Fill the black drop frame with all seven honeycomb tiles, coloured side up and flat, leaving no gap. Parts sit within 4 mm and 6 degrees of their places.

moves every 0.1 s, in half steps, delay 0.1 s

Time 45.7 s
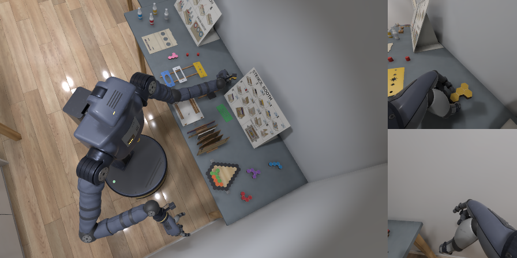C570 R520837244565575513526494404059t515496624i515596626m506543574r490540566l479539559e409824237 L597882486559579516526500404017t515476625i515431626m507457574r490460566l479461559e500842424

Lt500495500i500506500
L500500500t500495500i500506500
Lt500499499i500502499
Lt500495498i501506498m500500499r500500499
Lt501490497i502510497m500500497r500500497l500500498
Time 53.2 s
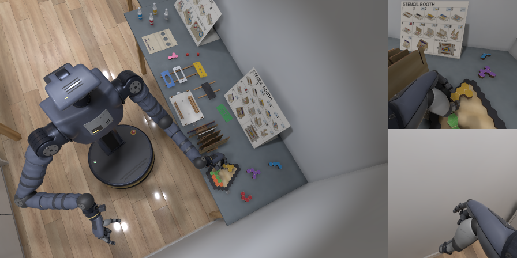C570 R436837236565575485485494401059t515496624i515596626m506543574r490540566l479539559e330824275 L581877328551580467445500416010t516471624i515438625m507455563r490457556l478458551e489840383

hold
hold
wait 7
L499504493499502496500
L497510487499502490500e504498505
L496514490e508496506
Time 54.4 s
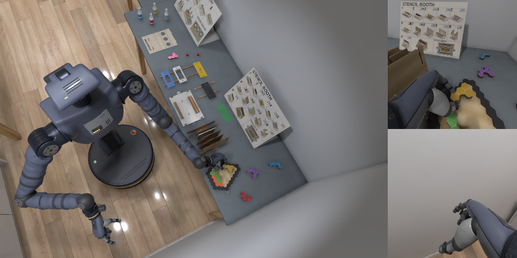C570 R436837236565575485485494401059t515496624i515596626m506543574r490540566l479539559e330824275 L581878327552578466445501417010t516471624i515438625m507455563r490457556l478458551e489840383

L500512497e508496506
L499510498e504498505
L500508500
hold
hold
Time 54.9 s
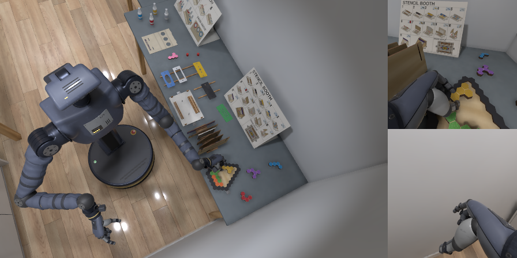C570 R436837236565575485485494401059t515496624i515596626m506543574r490540566l479539559e330824275 L581881327554577466445502417010t516471624i515438625m507455563r490457556l478458551e490840384

hold
L498500501
hold
L500500500499500498500
hold
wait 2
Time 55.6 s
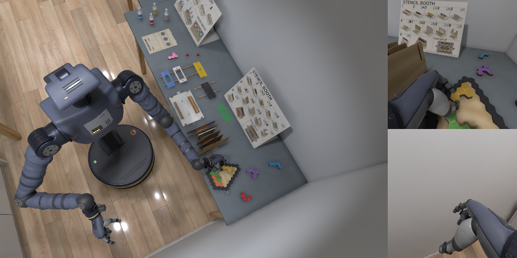C570 R436837236565575485485494401059t515496624i515596626m506543574r490540566l479539559e330824275 L581881326554577466445502417010t516471624i515438625m507455563r490457556l478458551e490840384

Lt500494499i501506498
Lt501500500i500501500
Lt500502500i500499500
Lt500503500i500497500
Lt500503500i500496500
Lt500506500i500491500m500500502r500501502l500501501
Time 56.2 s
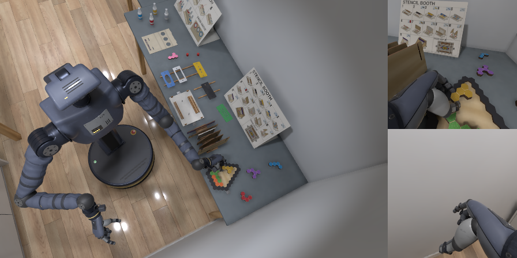C570 R436837236565575485485494401059t515496624i515596626m506543574r490540566l479539559e330824275 L581881326554577466445502417014t516474624i515436626m507455563r490457556l478458551e490840384

Lt500504500i500493500m500503504r500503503l501503503
Lm500502508r500502506l500501504
Lm500501507r500501504l500501503
Lm499499506r500500503l501501506
L500498500m499499504r500500502
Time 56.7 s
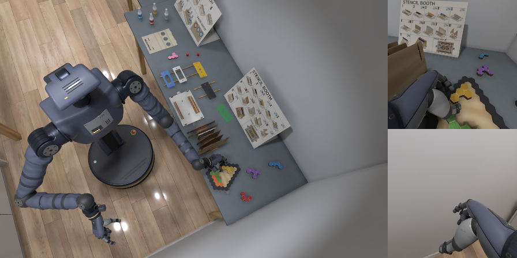C570 R436837236565575485485494401059t515496624i515596626m506543574r490540566l479539559e330824275 L581881326554577466445502417021t516479624i515428626m507457571r490460561l478460555e490840384

L500496500r500500502
L498490501r500500502
L498482501r500500502
L500482500r500500502
Lr500500502
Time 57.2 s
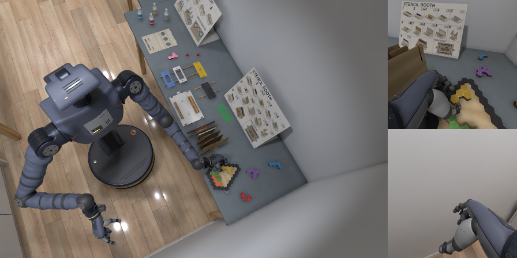C570 R436837236565575485485494401059t515496624i515596626m506543574r490540566l479539559e330824275 L580878326554577466444502417022t516479624i515428626m506457574r490460565l479461559e490840385

hold
hold
L501474502500498500500t500508500i500492500
L502446506500494500500t500516500i500483500
L506422519500490500500t500517500i500483500
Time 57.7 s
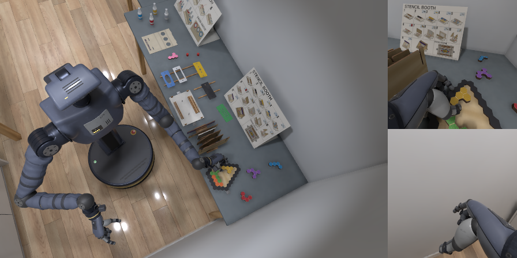C570 R436837236565575485485494401059t515496624i515596626m506543574r490540566l479539559e330824275 L581874327555577466445502416027t515483624i515424626m506457574r490460566l479461559e490840385

L510410533501488502500
L516408549501486502500
L520416562501484502500e528486520
L524426577500482500500
L526434586500482500500
